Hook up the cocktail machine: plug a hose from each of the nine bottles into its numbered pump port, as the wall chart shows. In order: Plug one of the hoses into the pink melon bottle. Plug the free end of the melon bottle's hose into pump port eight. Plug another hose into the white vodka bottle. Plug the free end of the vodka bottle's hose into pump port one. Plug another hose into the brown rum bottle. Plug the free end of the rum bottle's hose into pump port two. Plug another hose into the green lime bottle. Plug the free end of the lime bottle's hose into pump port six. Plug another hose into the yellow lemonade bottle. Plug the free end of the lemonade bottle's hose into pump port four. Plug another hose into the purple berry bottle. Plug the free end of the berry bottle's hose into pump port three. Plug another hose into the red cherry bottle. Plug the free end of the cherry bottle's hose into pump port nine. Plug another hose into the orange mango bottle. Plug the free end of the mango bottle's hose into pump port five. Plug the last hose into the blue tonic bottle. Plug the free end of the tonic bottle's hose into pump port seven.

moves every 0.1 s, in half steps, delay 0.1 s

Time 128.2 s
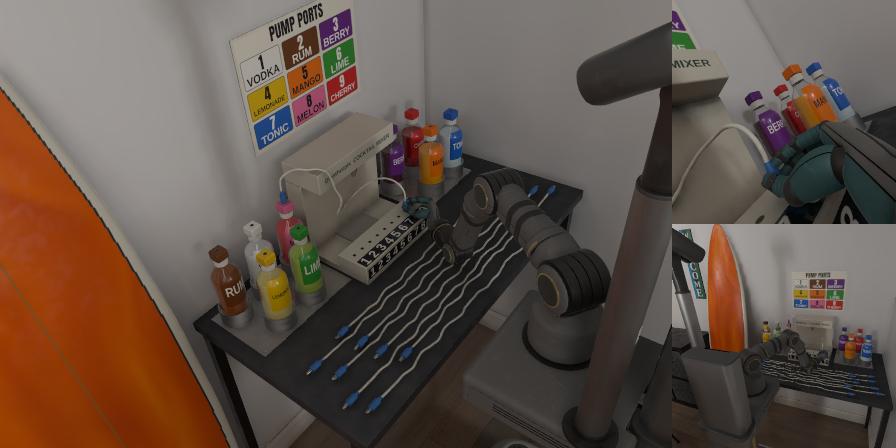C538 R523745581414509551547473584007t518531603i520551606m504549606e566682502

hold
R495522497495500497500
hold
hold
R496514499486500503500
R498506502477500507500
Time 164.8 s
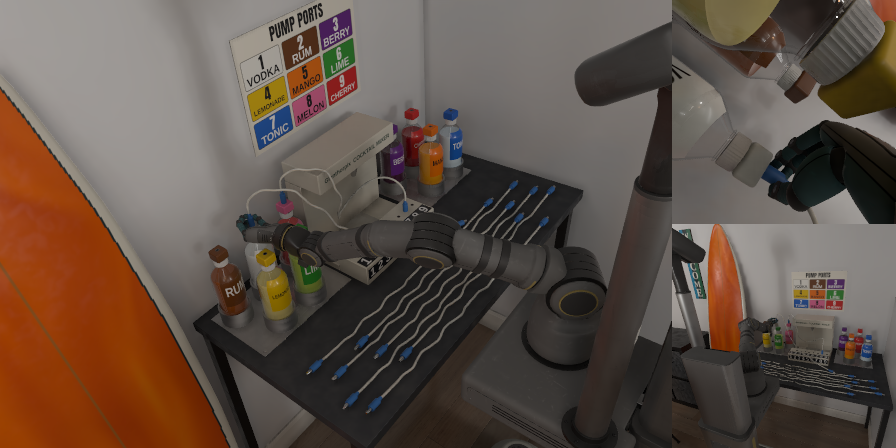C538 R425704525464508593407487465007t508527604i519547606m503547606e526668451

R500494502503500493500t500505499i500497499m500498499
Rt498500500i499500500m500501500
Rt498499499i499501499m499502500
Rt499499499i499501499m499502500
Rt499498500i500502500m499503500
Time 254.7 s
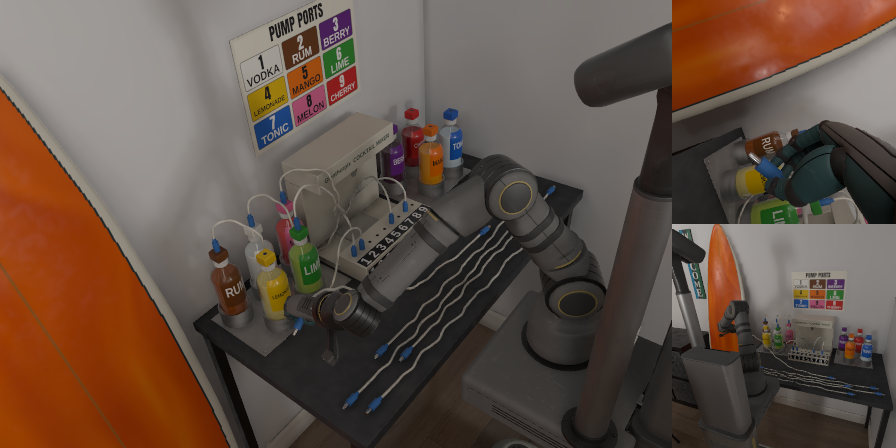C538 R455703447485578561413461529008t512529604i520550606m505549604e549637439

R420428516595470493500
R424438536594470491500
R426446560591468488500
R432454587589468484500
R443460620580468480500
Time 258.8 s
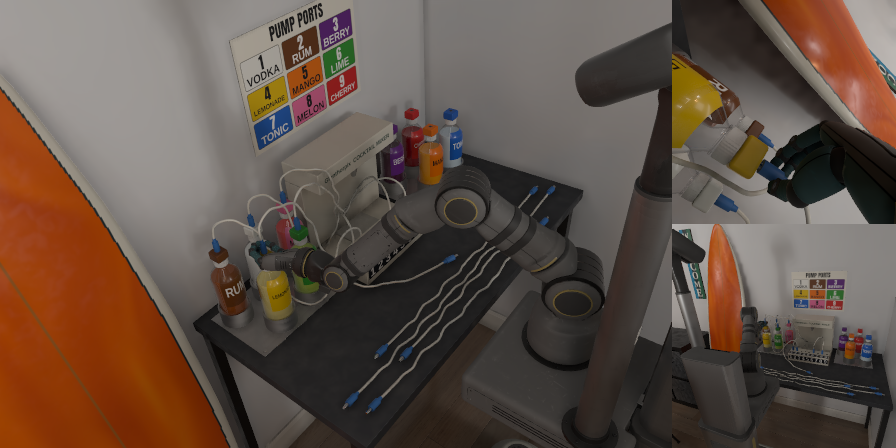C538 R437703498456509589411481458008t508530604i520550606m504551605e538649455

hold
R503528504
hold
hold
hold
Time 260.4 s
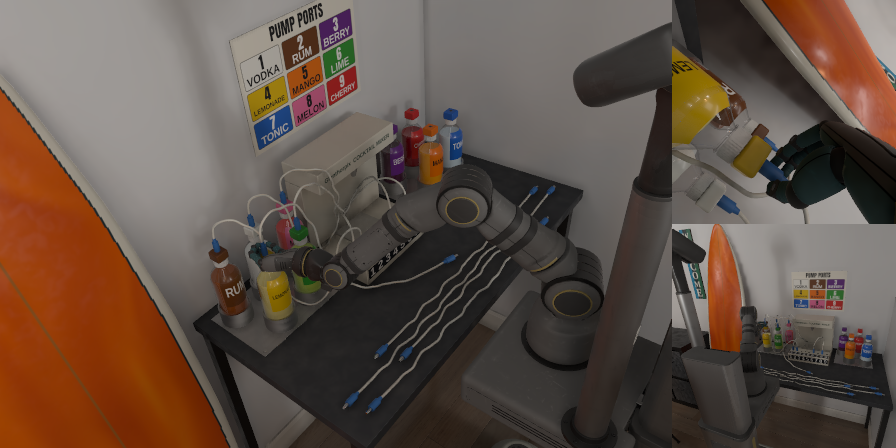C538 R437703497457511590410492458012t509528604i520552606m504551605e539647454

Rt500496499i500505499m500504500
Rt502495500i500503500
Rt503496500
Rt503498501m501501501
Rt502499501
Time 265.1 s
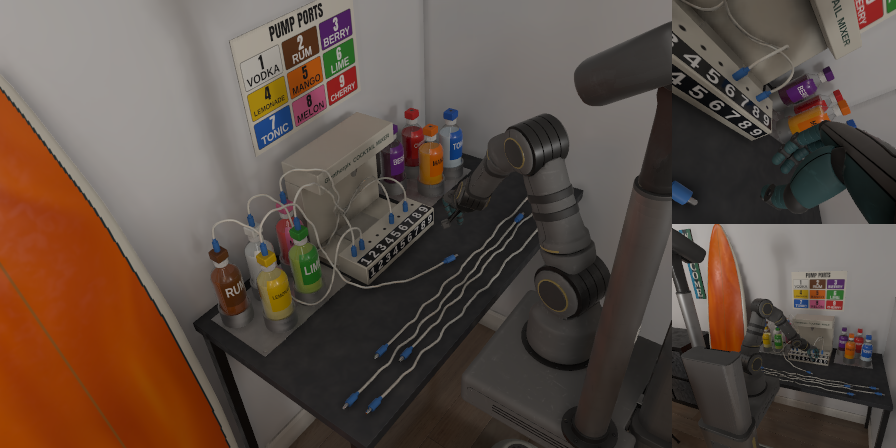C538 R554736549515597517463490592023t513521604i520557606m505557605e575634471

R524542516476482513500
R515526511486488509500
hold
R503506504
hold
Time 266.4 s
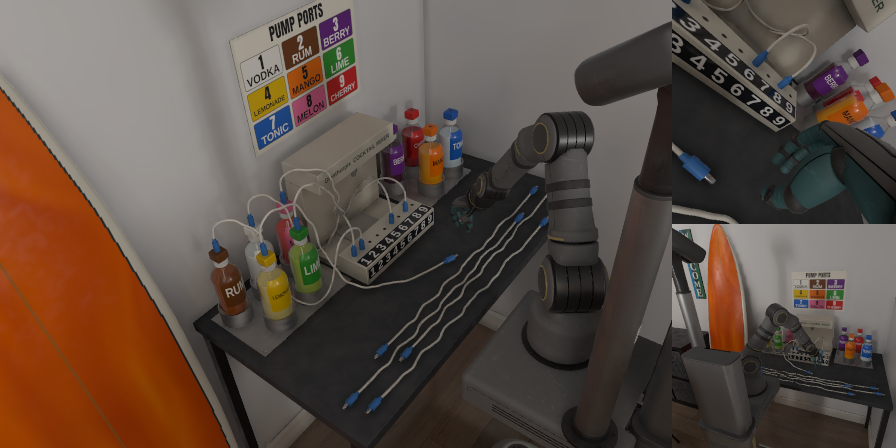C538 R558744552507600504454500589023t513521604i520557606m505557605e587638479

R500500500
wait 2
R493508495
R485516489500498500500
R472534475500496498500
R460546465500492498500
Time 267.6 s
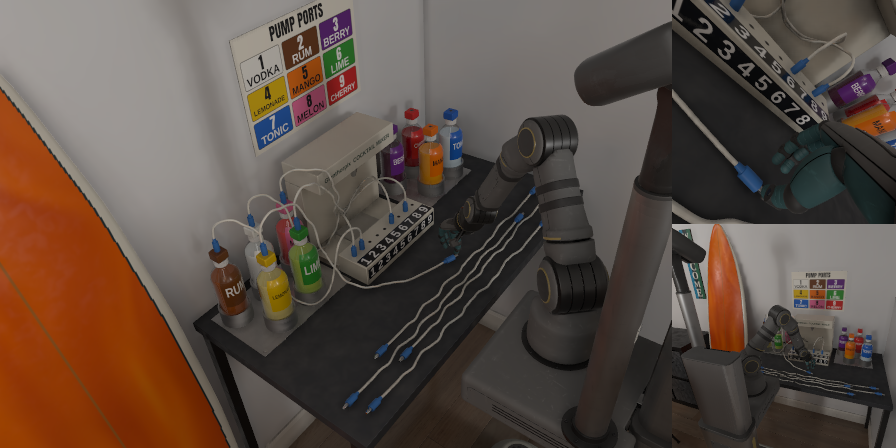C538 R548757542508600504449500586023t513521604i520557606m505557605e581643485

R483542485
hold
hold
hold
R500504500i500501500
hold
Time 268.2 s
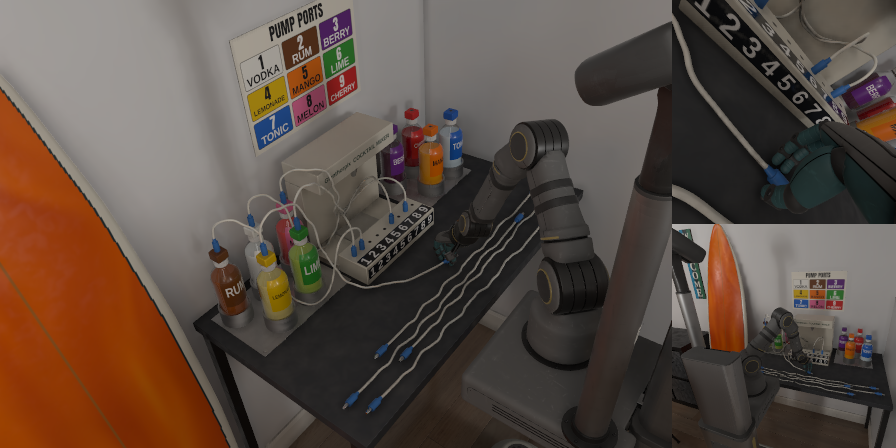C538 R545762540508600505448500585023t513521605i520556605m505557605e579646488

Rt500505500i500495500m500495500
Ri500496500
Rt500505500i500495500m500494500
Rt500505500i500494500m500494500
Rt500505500i500494500m500494500
Rt500499500i500493500m500499500
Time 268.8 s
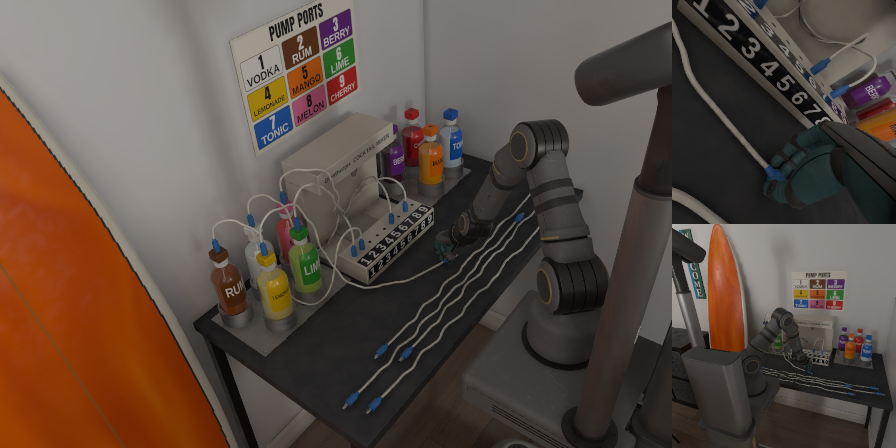C538 R545762541508600505448499585012t513527605i520552606m505551606e580646488

Ri500492499m500500499
Ri500492499
Rt500506499i500496499m500496499
Rt501515496i499495498m500493498
Rt502522492i498492496m499490495
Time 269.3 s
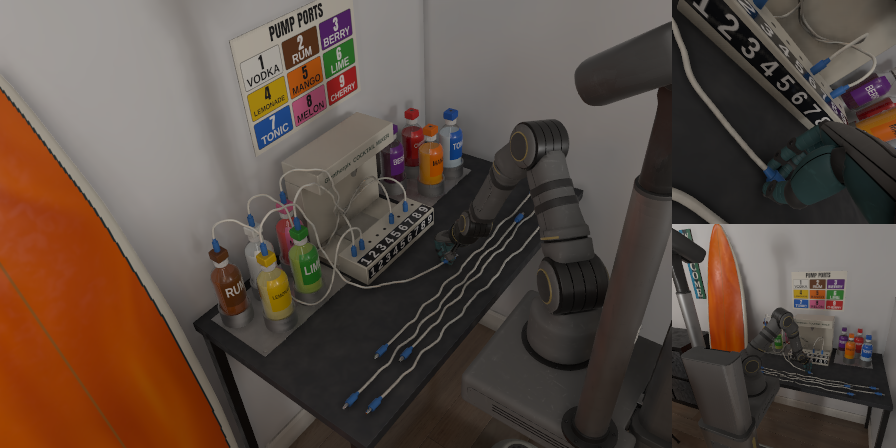C538 R545762541508600505448500585009t513527605i521547606m506550606e580646488

Rt502523491i497490495m499489494
R502502498i497489496
R502496498t502521492i497489496
R502488498
R502478500
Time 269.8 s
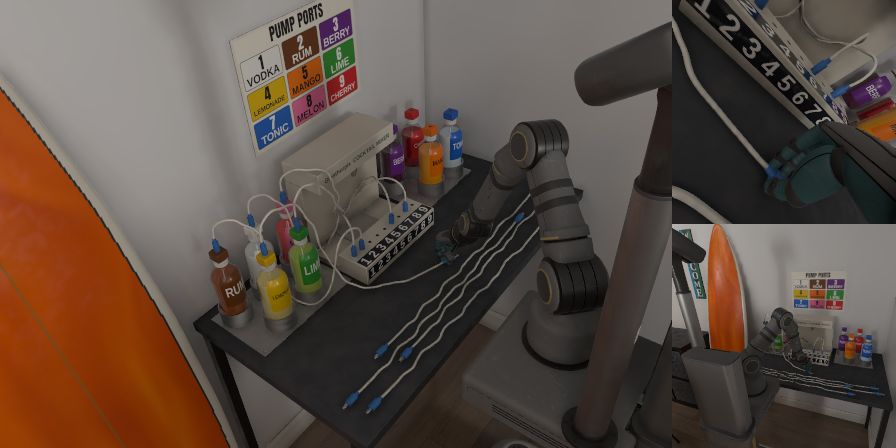C538 R546761540508600505448500585008t513528605i520547606m505549605e580645487

R500468500t501515495i499492497m500492497
R500464500
R500468500
R500478500m499491496
hold
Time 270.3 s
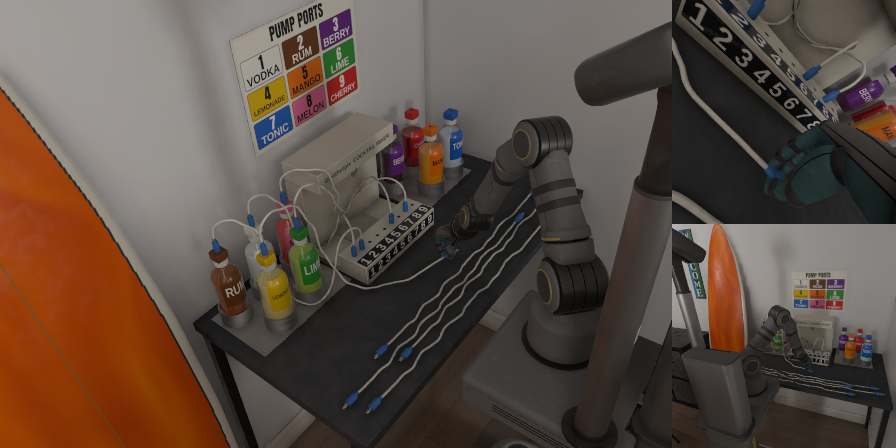C538 R546756540508600505448500585008t513528605i521547606m506550606e580642483

hold
hold
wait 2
R498490502502500500500
R499476504502502502500
R501442516509506504500
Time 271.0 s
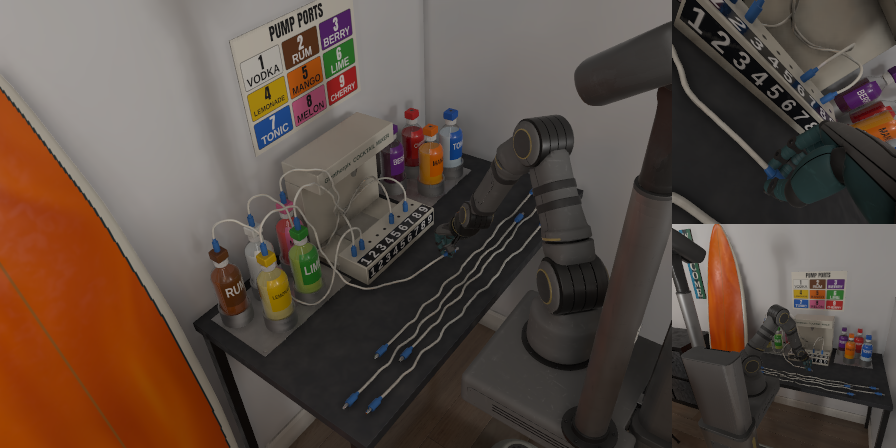C538 R545755540508600505448500585008t513528605i521547606m506550606e579641482

R502406530514512509500
R505370554524520516500
R504348573531528522500
R504338591536534527500
R500338602539538531500
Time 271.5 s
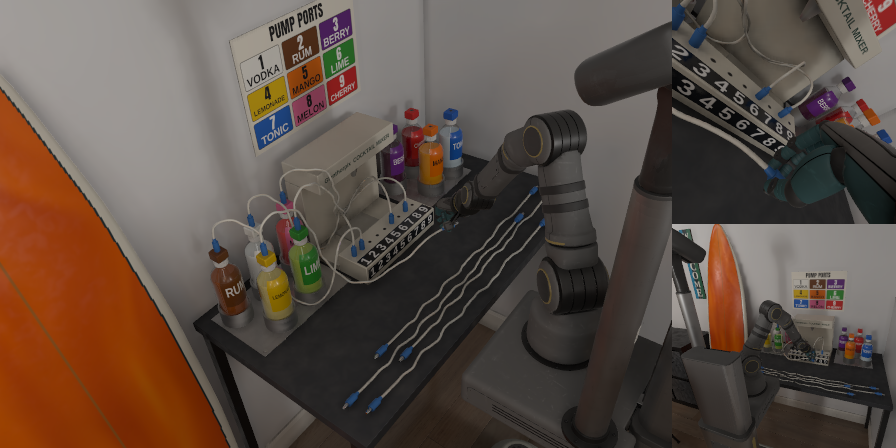C538 R546732550500598519460483590008t513528605i521547606m506550606e581633471

R497344609540542537500t502518494i497491497m499490496
R492350610539546541500t502520493i497490496m499489495
R485362605538550547500t502522491i497489495m499488494e490500500
R475372597537554554500
R463394581535560560500
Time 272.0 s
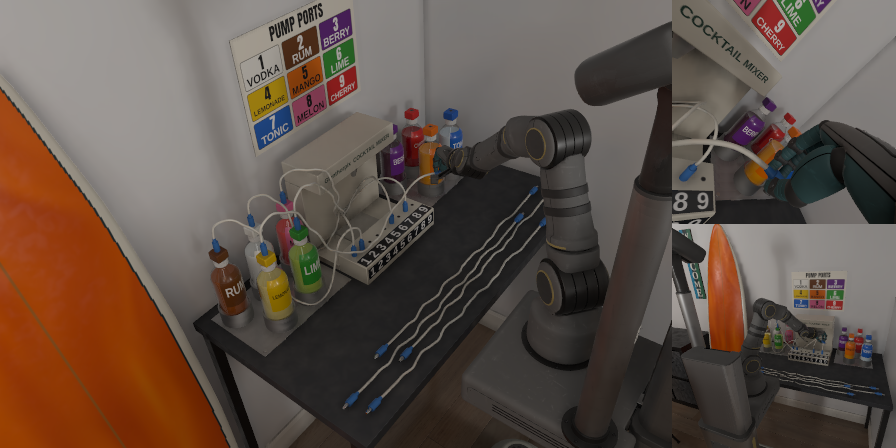C538 R543704571484588545496454589008t512528605i520547605m505549606e580631468

R449416561530562565500
R431448532518564570500
R418478506506564572500
R404512479490560569500
R396542458476556564500
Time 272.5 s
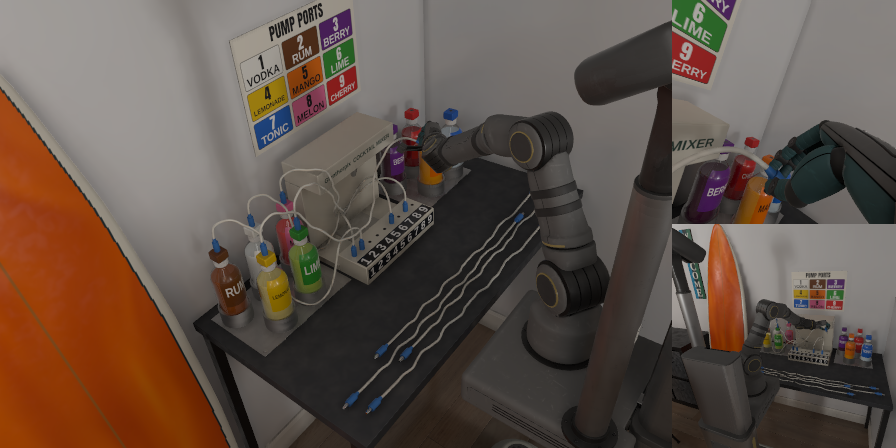C538 R531693578471572563551456574008t512528604i520547605m505549606e573635473

R390572439462546557500t502516495i499492497m500491496
R387594425457536551500
R396608421470518545500
R411612424490504541500e463530520
R432606438511490536500
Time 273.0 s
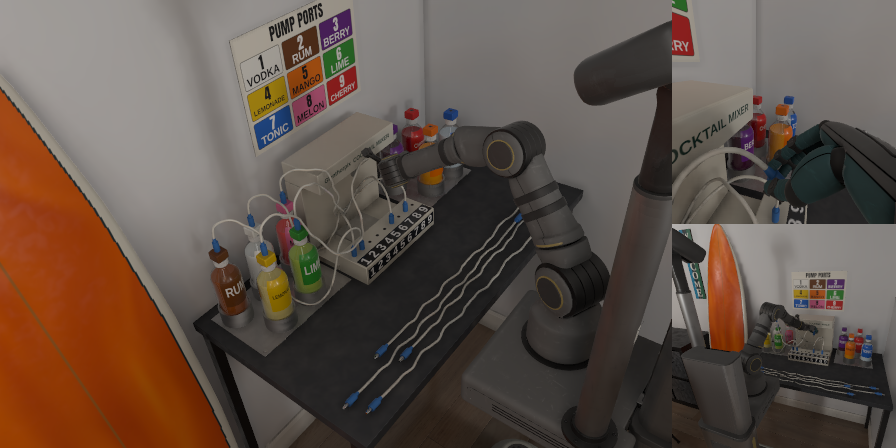C538 R510710565459572556575491565008t512527605i521546605m506549606e564641477

R451596451526482538500t502518494
R468586462534474538500t502517494
R478578470539470541500
R487570478542464547500
R491564486541460553500
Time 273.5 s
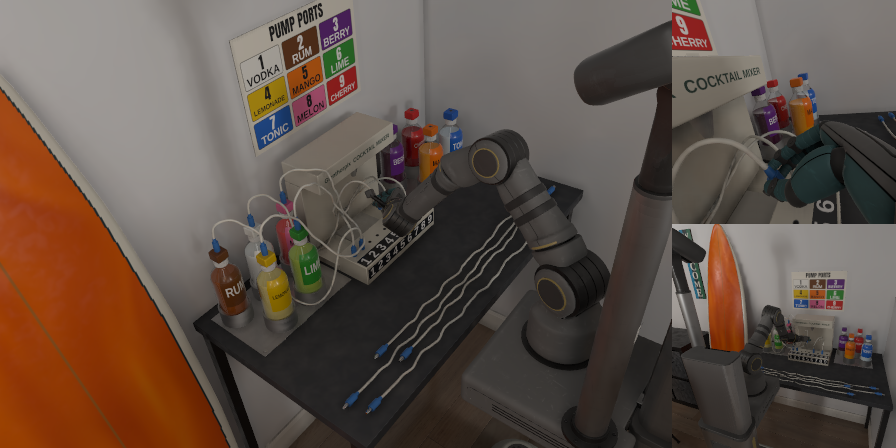C538 R503725558436547561567494574008t512527605i521546605m506549606e559648482

R494554491540458555500
R497542495533460554500t502518494i497491497m498490496
R499528494525468544500t502520492i497490496m498490495
R501516496516478529500t502522492i497489496m499489495
R499506496507488517500t502519493i498490496m500490495
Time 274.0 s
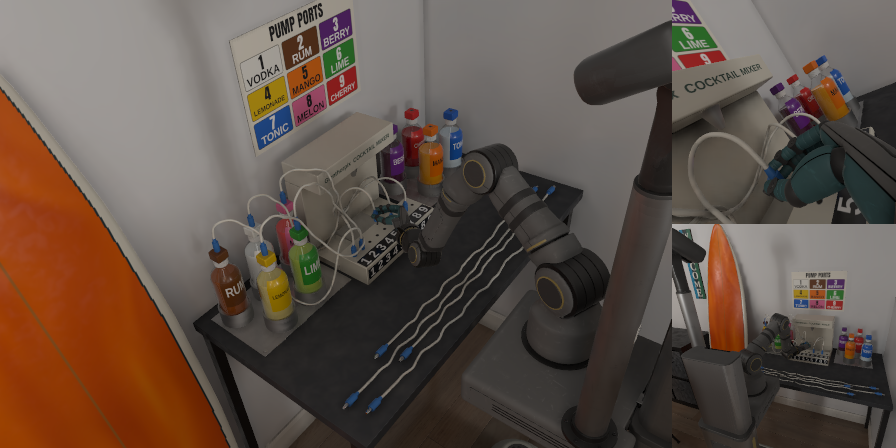C538 R502732557414512550550495586008t513527605i520547606m505549606e558661491

R500502498t502516495i498492497m500492497
hold
Rm499492496
Ri499492497
hold
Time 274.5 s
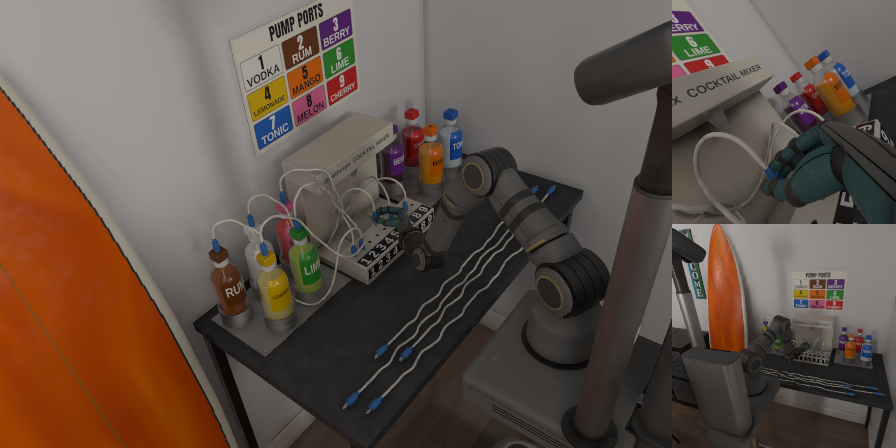C538 R502732556413508548548496588008t513527605i520547606m505549605e558662492

hold
hold
R500498502
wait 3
R500506502
R502516502
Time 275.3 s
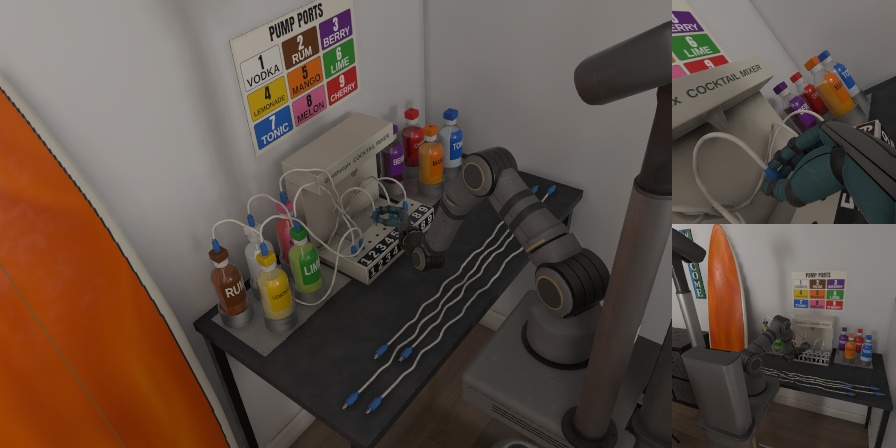C538 R502732557413508548548496587008t513527605i520546606m505549605e558662492

R502530502
R502538502
R500542502
R500540502
R500532500
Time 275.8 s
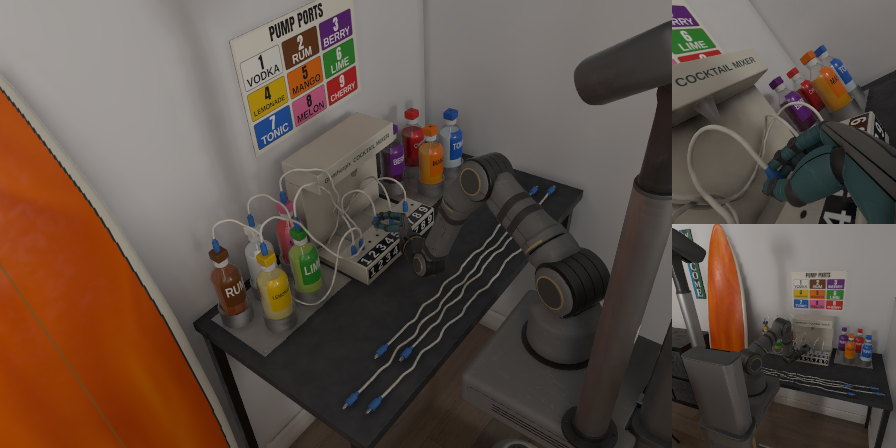C538 R502738557413508548548496588008t513527605i520546606m505549605e557667494

R500524500502500500500
R500516498506500499500
R502512498508500500500
R502508498
hold
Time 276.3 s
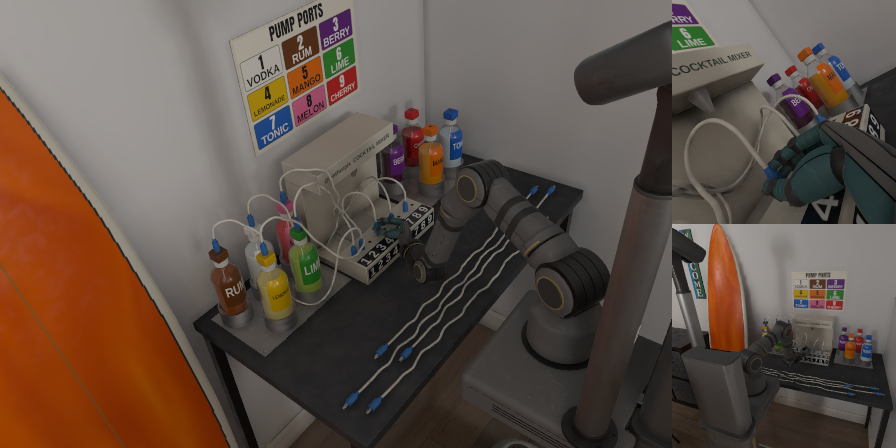C538 R502742557413507549548493587008t514527605i521547606m505548605e556671495

R500504498502500500500t501519493i498491496m499491496
Rt501521492i497490496m499490496
Rt501523491i497489495m499489495
R498502500i497488495
hold
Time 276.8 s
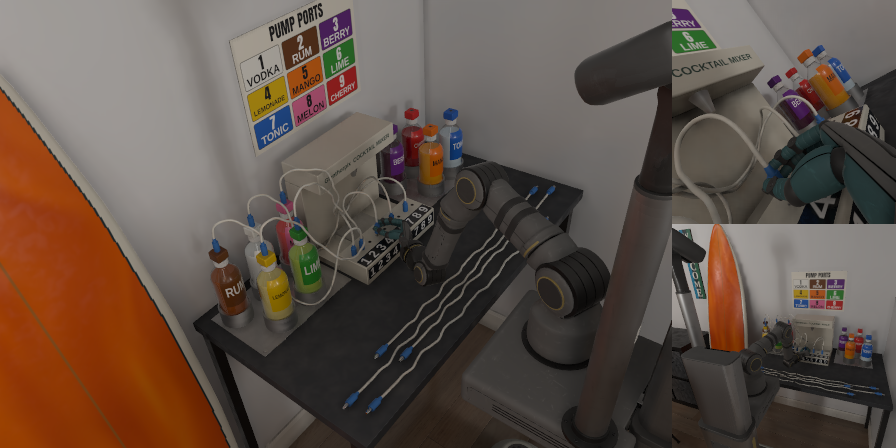C538 R502742556413506549548492587008t514528605i521547606m505549606e556672495

hold
R498508498504500497500
R495516497509500494500
R493526495516500491500
R493534495520500488500
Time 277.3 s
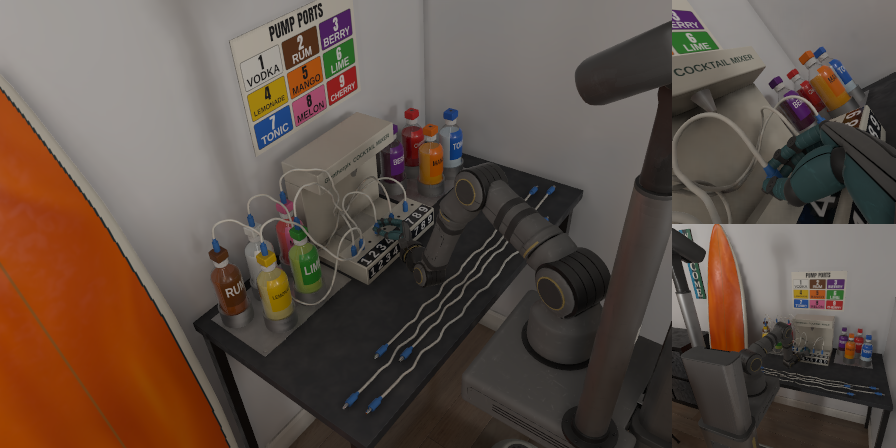C538 R502743556413506549548488587008t515528605i521547606m505548606e555674495

R495536495522500485500
R495536495520500486500
R495532495514498489500
hold
hold
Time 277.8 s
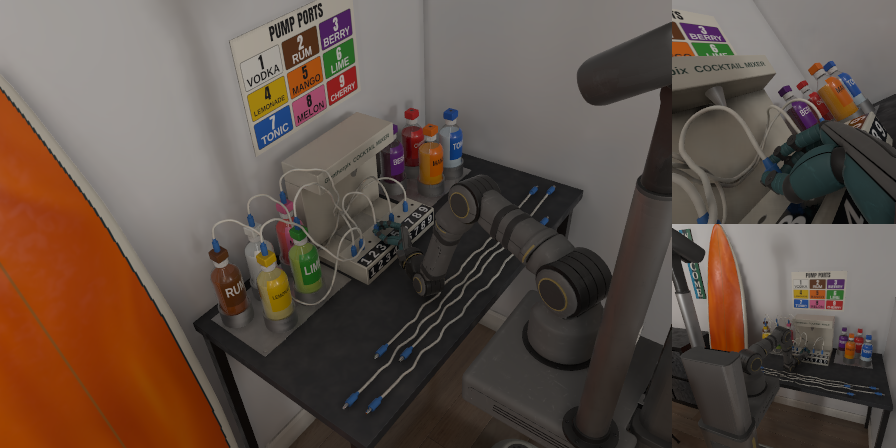C538 R501746556414505550547473584007t520532604i524552607m505550606e552681495

hold
hold
R498510498488500502500
R500502500479500506500
R500496502474500511500
R501492504472500512500
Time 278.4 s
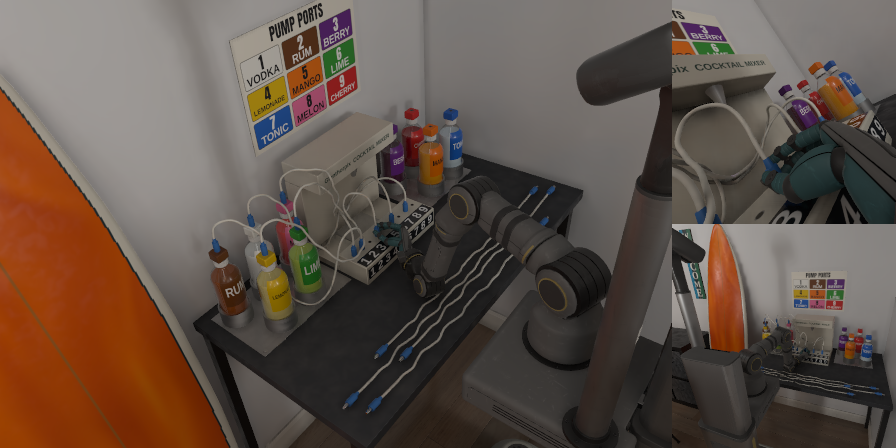C538 R501746556413505550548477585007t519532604i523552607m505550606e553679495

R501492504478500511500
R501492504t499515495i496489497m500490496
Rt501506498i499497499m500497498
R500494502t502501500i501502500m500501500
Rt502500499i501503500m500502500
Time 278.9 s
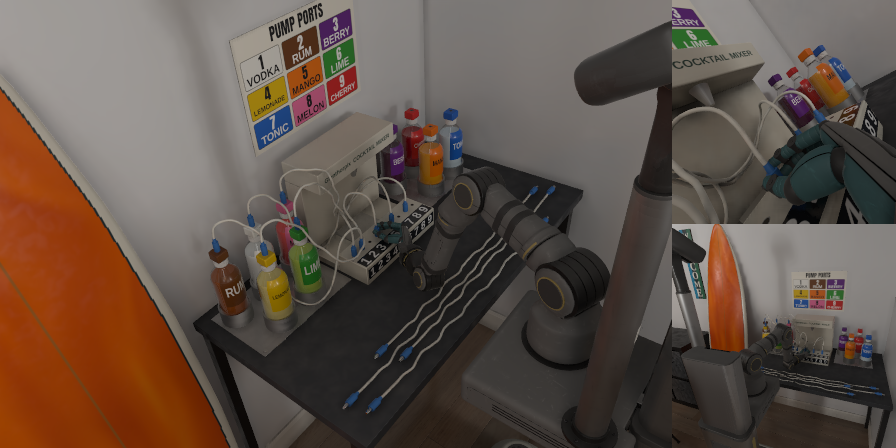C538 R502745556413506549548490587009t516529605i522550607m505551606e555675495

R500496502t502500499i501504500m500502500
Rt501499499i500504500m500502500
Rt500496500i500507500m500505500
Rt498493500i498505499m500504499
Rt497494500i498502499
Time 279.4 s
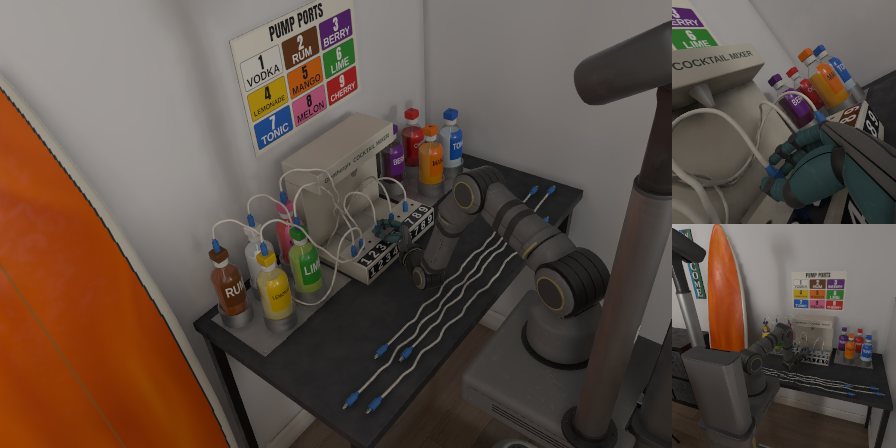C538 R502745556413506549548490587018t517525604i523557606m505555607e555675495

Rt497498500
Ri499499500
Rt498501501i499499500m500499500
Rt499499500i499500500m501501500
R505498497t499499500
R515496493
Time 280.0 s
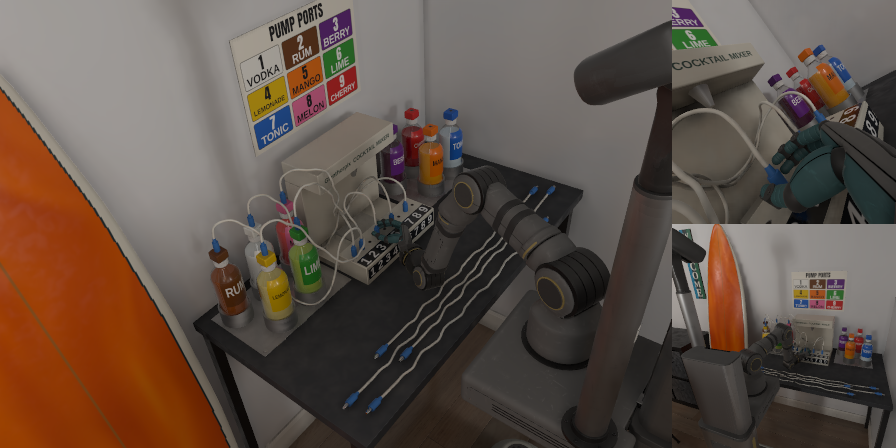C538 R502745556413506549548490587023t513521605i520557606m506557606e555675495

R535488481
R558482466
R586472450
R606466440
R622458437497498496500
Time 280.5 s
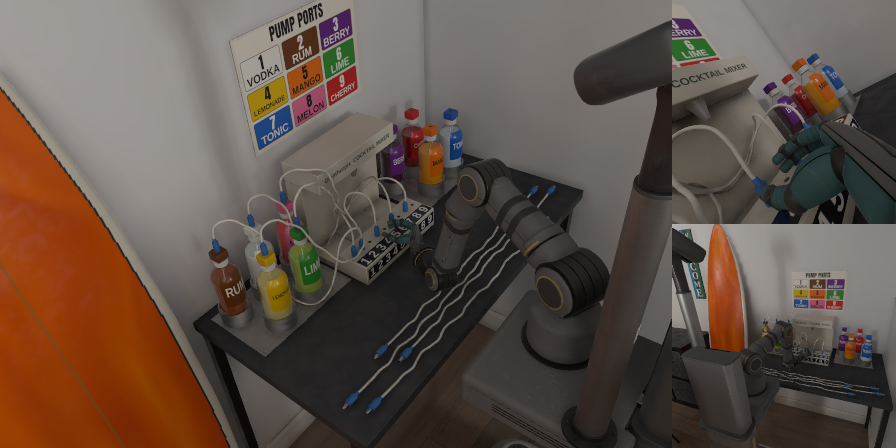C538 R513741550413506549548490587024t513521604i520557606m506558606e559668495

R625454442496494489500
R620452468491484467500
R607454495487474447500
R594462520486466429500
R584470534488462419500
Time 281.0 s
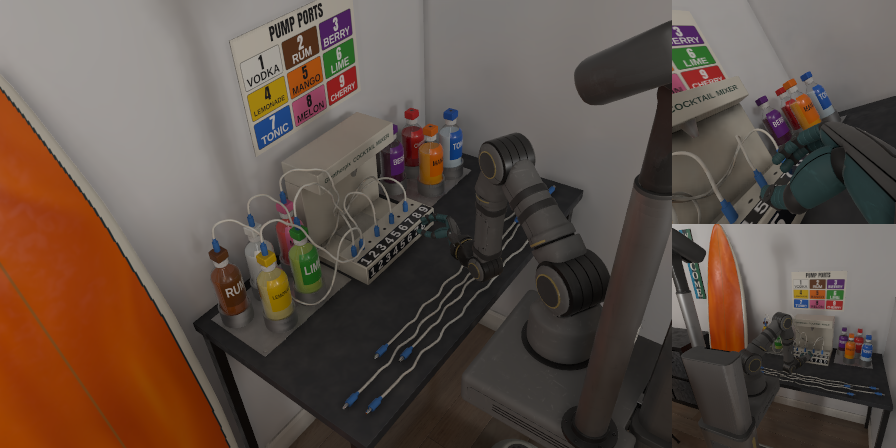C538 R534734544412527539536486592024t513521604i520557606m506558606e568650489

R577480539491460414500
R576486542495458413500
R574490542497456415500
R574494542501454416500
R574498542504452418500
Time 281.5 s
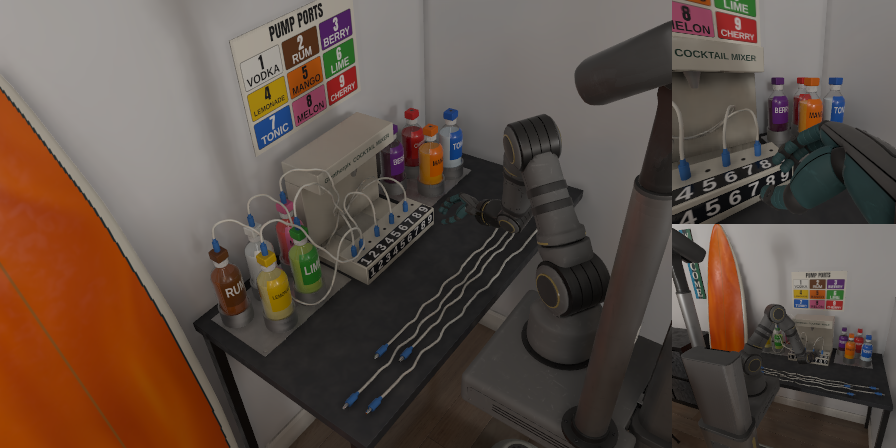C538 R548732551432572515499479598024t513521604i520557606m506558606e575639480

R574500542506450419500
R573504540507446421500
R573506540509444425500
R573512538510438427500
R571520537511436433500
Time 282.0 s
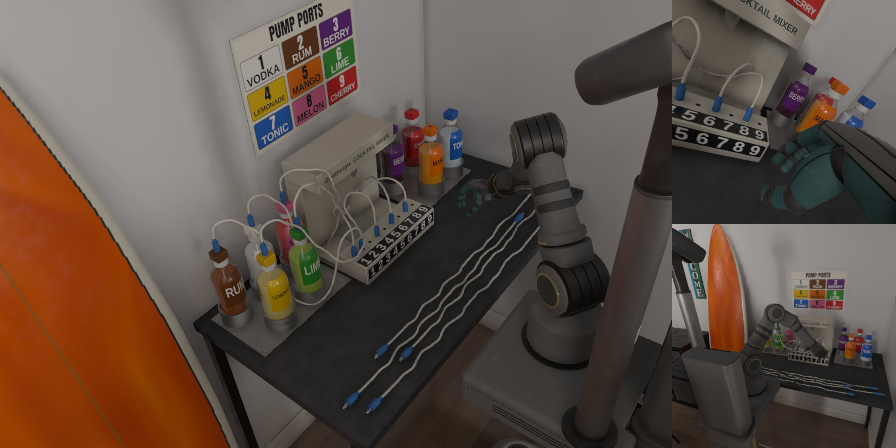C538 R565734559477597503452486587024t513521604i520557606m506558606e576639480

R564532532510436439500
R552544526510442449500
R534544518507456464500
R518538511504472479500
R507524505502486489500
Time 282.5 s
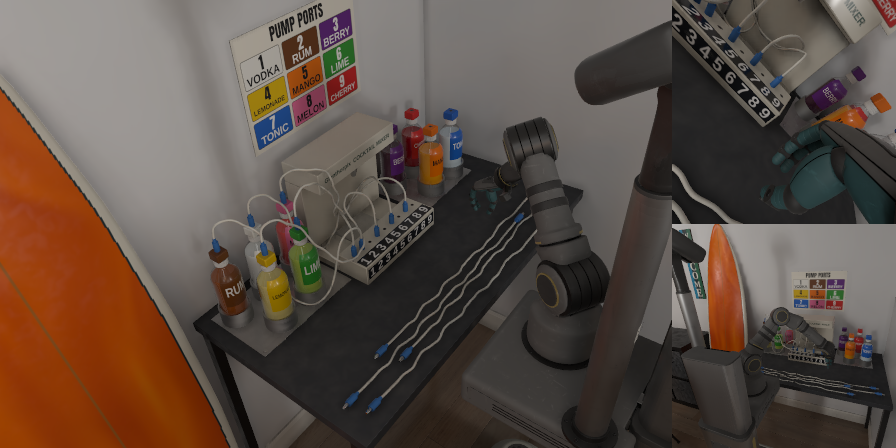C538 R574741563503600505425499567024t513521604i520557606m506558606e575646487

hold
R500504500
hold
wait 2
B499493500
B498482500
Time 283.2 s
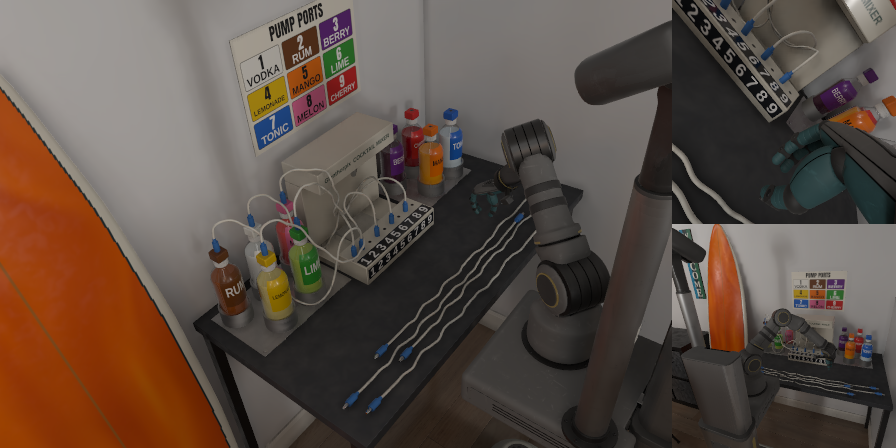C538 R574742563505600505424500565024t513521604i520557606m506558606e575647488

B497467500
B496454500
B495443500
B495436500
B494432500
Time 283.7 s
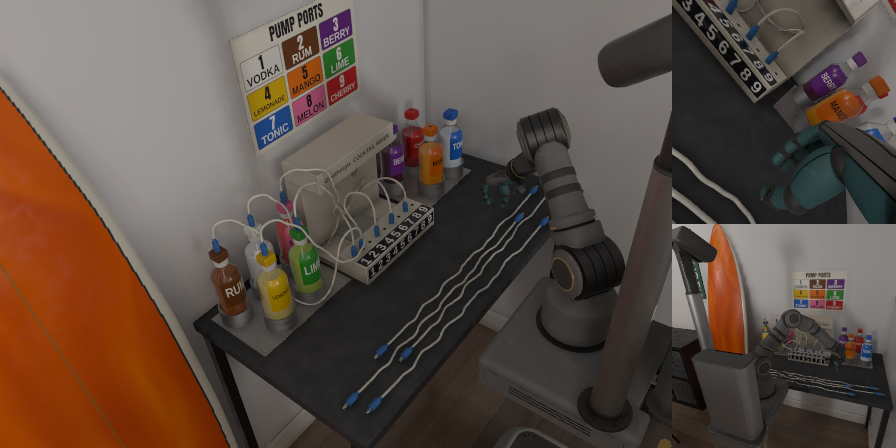C538 R588742577505600505424500566024t513521604i520557606m506558606e592647504

B494431500
B494433500
B495438500
B495447500
B496458500
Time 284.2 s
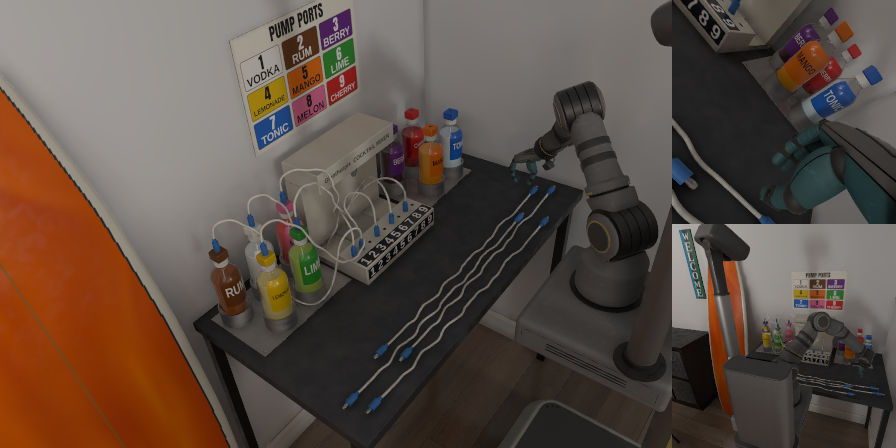C538 R612743601504600505424500566024t513521604i520557606m506558606e614647526

B497471500
B499484500
hold
hold
hold
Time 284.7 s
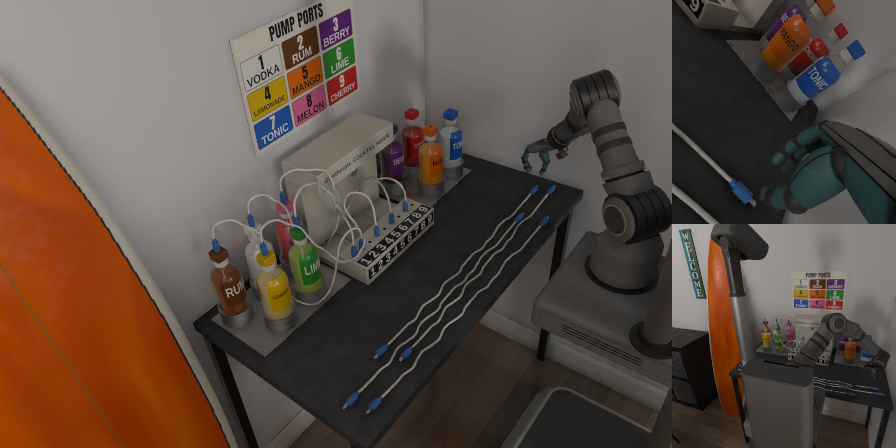C538 R619742608504600505424500565024t513521604i520557606m506558606e620647532

hold
R500514502
R500530502
R500554502
R500574502
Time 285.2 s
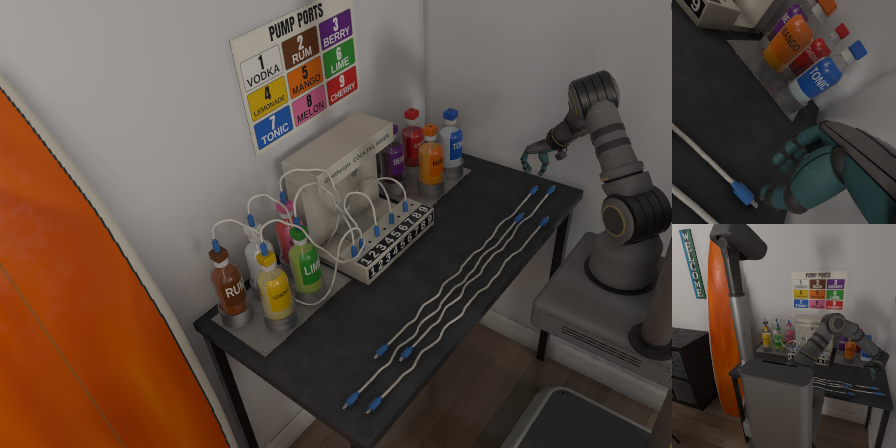C538 R619745608505600505424500565024t513521604i520557606m506558606e620648534

R500586502
R500590502
R500574502
R500554502
R500532500
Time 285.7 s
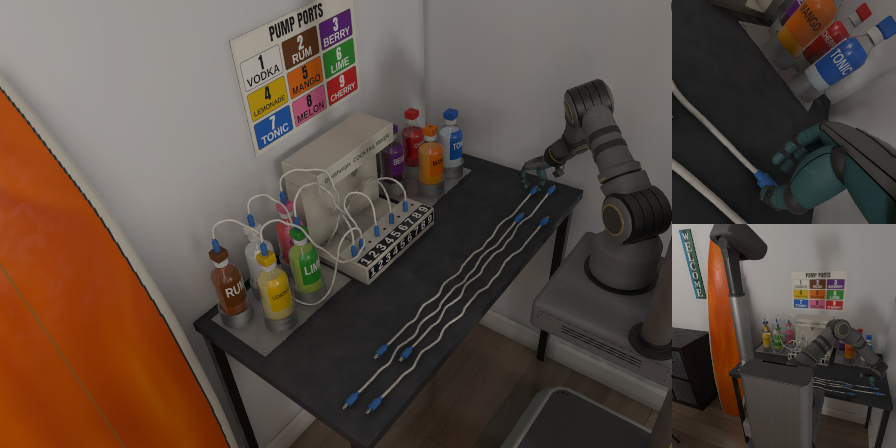C538 R619760608504600505424500565024t513521604i520557606m506558606e621657540

hold
hold
hold
hold
Rt500503500i500497500m500496500
Rt500505500i500495500m500494500
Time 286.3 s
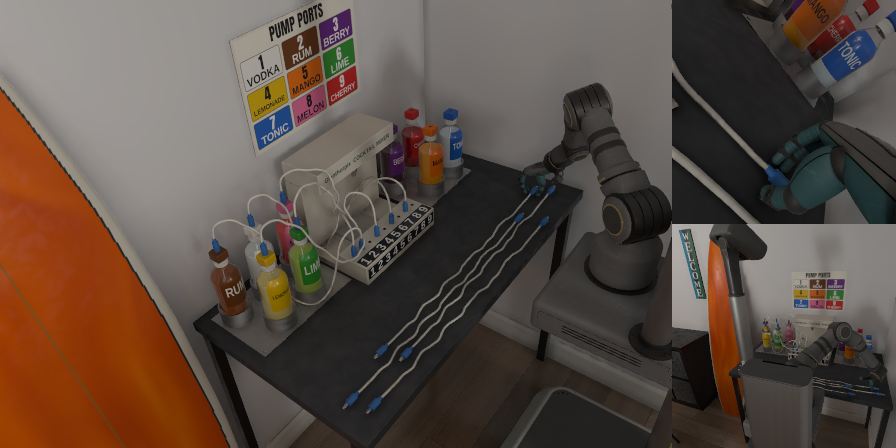C538 R619762608504600506424499565024t513521604i520557605m506558606e621658541

Rt500505500m500494500
Rt500505500i500494500m500494500
Rt500504500i500493500m500494500
Rt500499500i500493499m500499499
Rt500499500i500491499
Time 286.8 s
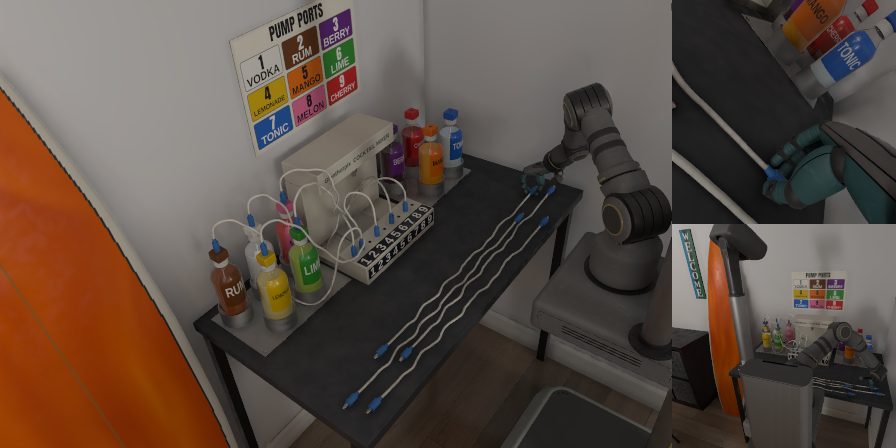C538 R619762608504600506424499566013t513526605i520553606m506550606e621658540

Ri500492499
Ri500493500
Rt500505499i499497499m499498500
Rt501513496i498495497m499495498
Rt502520493i497492495m499492496
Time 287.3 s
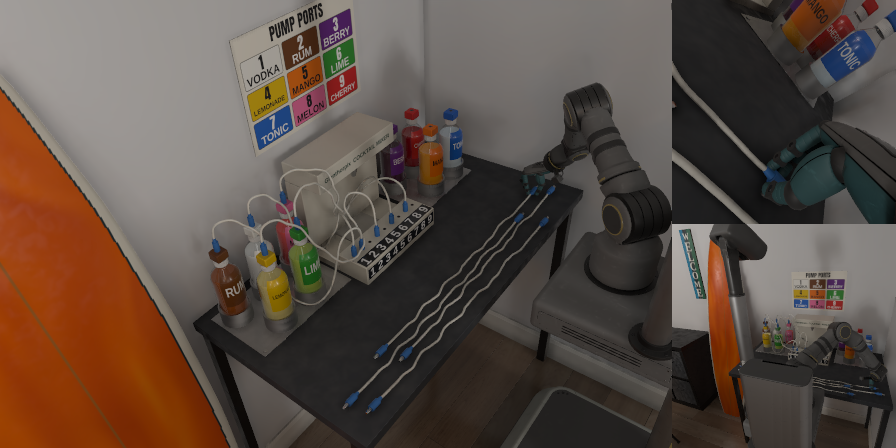C538 R619762608504600506424499566010t513525605i520546607m505550605e621658540

R502504500t502521492i498490494m499491496
R502500500i498488495
R502492500t502520493i498489496
R502482500m500491496
R500470500
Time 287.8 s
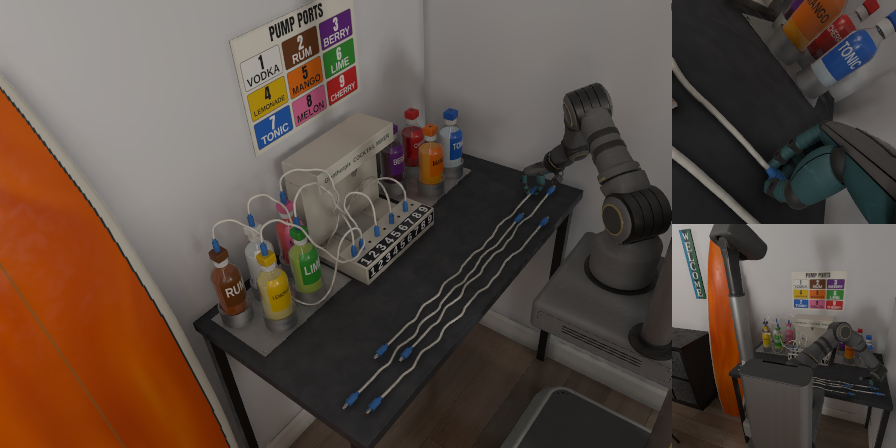C538 R619762608504600505424500566008t513527604i521546606m504549605e621657540

R500464500
R500464500
R500472500
hold
hold
